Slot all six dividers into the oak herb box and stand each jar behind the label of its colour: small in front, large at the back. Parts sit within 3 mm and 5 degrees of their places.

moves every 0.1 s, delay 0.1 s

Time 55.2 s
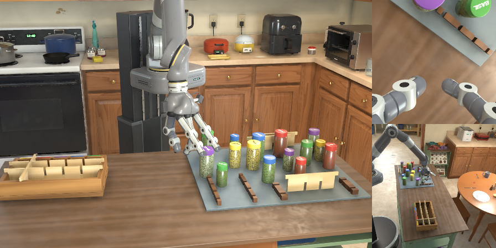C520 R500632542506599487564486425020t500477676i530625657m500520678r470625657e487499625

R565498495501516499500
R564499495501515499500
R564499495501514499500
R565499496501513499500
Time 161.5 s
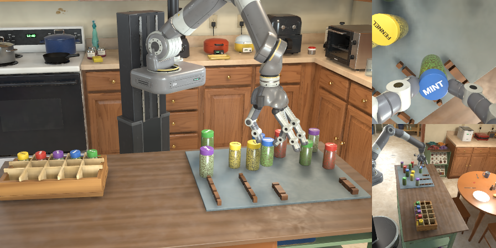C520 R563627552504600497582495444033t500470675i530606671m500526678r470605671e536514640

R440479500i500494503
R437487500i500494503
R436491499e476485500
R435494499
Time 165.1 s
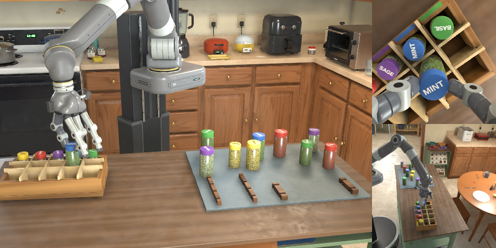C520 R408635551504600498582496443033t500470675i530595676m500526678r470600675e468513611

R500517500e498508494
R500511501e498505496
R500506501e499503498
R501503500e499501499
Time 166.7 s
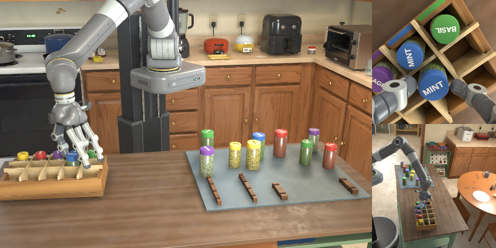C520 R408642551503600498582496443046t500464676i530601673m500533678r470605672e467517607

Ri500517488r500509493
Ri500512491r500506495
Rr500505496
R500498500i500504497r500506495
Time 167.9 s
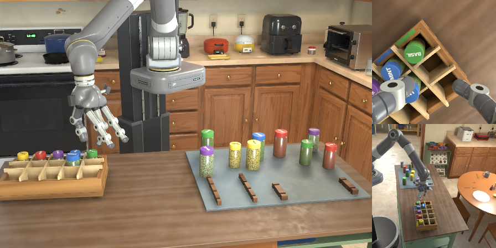C520 R427629555503600496580495440049t500462676i530623659m500535678r470624658e478506617

R563498513501504499500e533485523
R562499513501505499500
R563501512501505500500
R563502512500505500500
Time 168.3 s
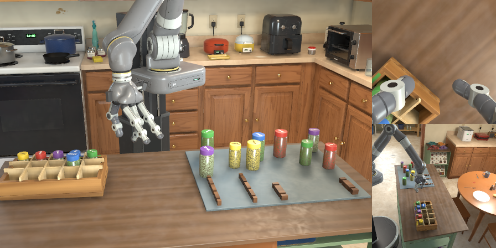C520 R455628561503600497575495435049t500462676i530623659m500535678r470625657e492499628

R563502513500506500500
R562501513501506499500e527496522
R562502513501506499500e527498521
R563502512500506500500e526499521
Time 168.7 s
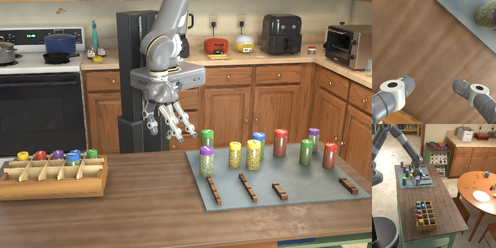C520 R483629567503600496569495428049t500462676i530623659m500535678r470625657e505496639

R562501512500505500500e525500521
R562502513500505499500e524502519
R562503513500505499500e524504518
R562503513501504500500e524506518
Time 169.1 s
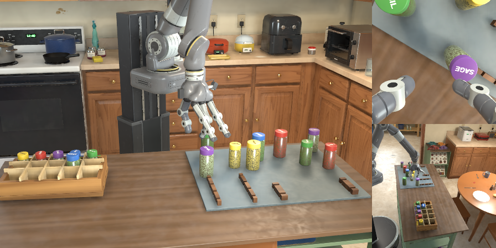C520 R511630573502600496562495422049t500462676i530623659m500535678r470625657e516496649

R559504512501503500500e524508516
R553504511500502499500e522509514
R542505508500502499500e517507510
R529505506e512506506
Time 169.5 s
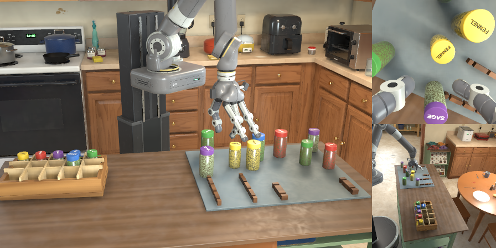C520 R536632578502600496559496419049t500462676i530623659m500535678r470625657e527499656

R517505503
R509504502
R504502501
hold
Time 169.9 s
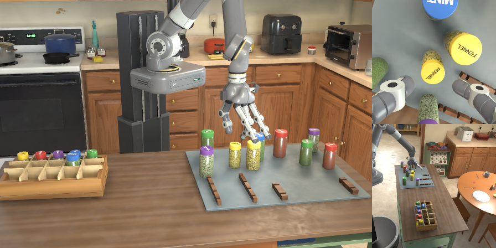C520 R543634580502600497558496419049t500462676i530623659m500535678r470625657e531502658

hold
hold
R499507499
R499514499
R499519499
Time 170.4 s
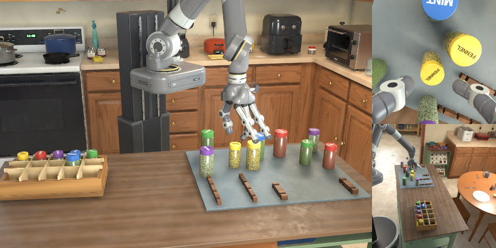C520 R543635580502600497558496419049t500462676i530623659m500535678r470625657e532502657

R500521500
R499517500
R500511500
hold
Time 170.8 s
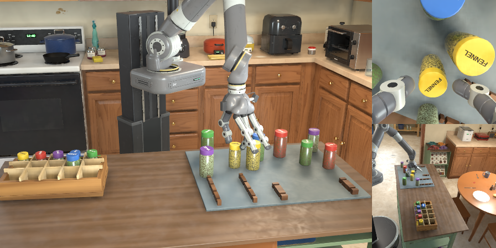C520 R543643579502600497558496419049t500462676i530623659m500535678r470625657e535506653

R500501501
hold
R500500500
Rt500504500i500502498m500496500
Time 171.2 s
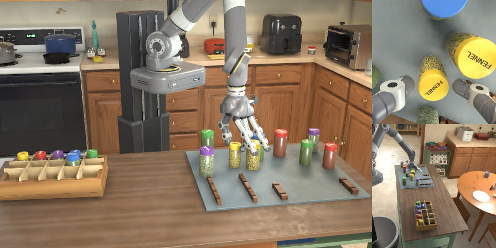C520 R543645580502600497558496419049t500462676i530623659m500535678r470625657e535507652

Rt500505500m500495500
Rm500495500
Rt500505500m500495500
Rt500504500m500495500
Rt500504500m500495500
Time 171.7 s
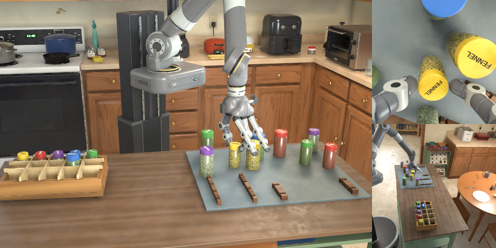C520 R543645580502600497558496419039t500467676i530622660m500530678r470625657e535507652

Rt500501500m500499500
Rt500505498i500501499m500491497r500497503
Rt500511497i500497502m500482494r500494505
Rt500515495i500494505m500477491r500493506
R500498500i500492506m500478492r500492506
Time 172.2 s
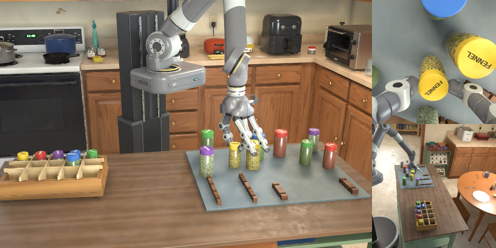C520 R543645580502600497558496419034t500469675i530618663m500526678r470621660e535507652

R500490500t500516495i500494504m500478492r500492506
R500480500i500496503r500492506
R498467500i500499501r500492505
R493456499r500492505e484481518
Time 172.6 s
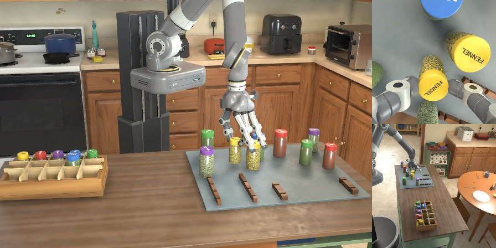C520 R543639579502600496558496419033t500470675i530607671m500526677r470612667e533504654

R479455496r500492505
R463461494r500492505
R448470491500499500500r500492504
R439479489500498500500i500499500r500493504
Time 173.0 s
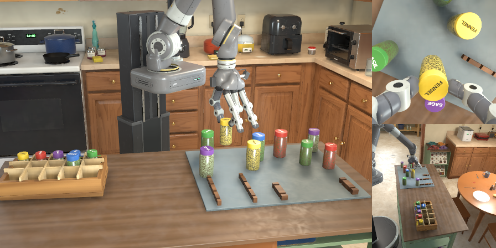C520 R531620578503600496558495419033t500470675i530608670m500526677r470602673e523495660

R435486488501498501500r500494503
R435491488501498501500e479495488
R434494488500497501500i500495503e482498486
R434496489500497501500i500493504
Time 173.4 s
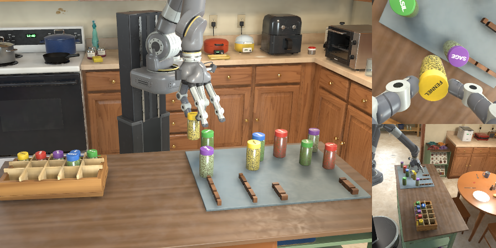C520 R502615572503600496561495421033t500470675i530607670m500526677r470596676e510490657

R433498489500497501500
R434499488500497500500
R435498488500497500500i500497501r500499500
R434497488500497501500e484508474
